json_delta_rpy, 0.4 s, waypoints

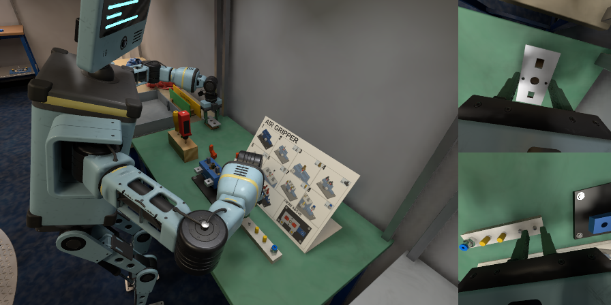R 442 -299 909, -1 1 -100, -22 98 1, 23. L 545 392 888, 0 -1 -100, 97 22 0, 58. Base. Camera 165 -822 1578, 31 75 -58, 93 -36 3

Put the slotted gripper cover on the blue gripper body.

{"right": {"position": {"x": -0.1, "y": -0.2, "z": -0.2}}, "left": {"position": {"x": -26.4, "y": -86.0, "z": 74.4}, "rotation": {"roll": -1.5, "pitch": -0.4, "yaw": -0.2}, "grip": 0.44}, "base": {"forward": -0.1, "left": -0.2, "turn_left": 0.0}}
